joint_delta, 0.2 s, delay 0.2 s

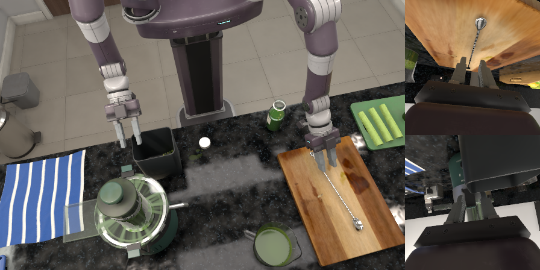R joints 24 15 56 105 -26 -50 2, 476 -294 217, 81 0 -59, 0 100 0, 37. L joints 12 71 13 79 -2 -25 1, 627 306 68, 66 13 -74, -19 98 0, 30. Torso joints 934. Camera 910 -104 1006, -46 3 -89, 19 98 -7

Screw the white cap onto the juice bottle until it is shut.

R337404426571673747452508 L597386581657336314513514
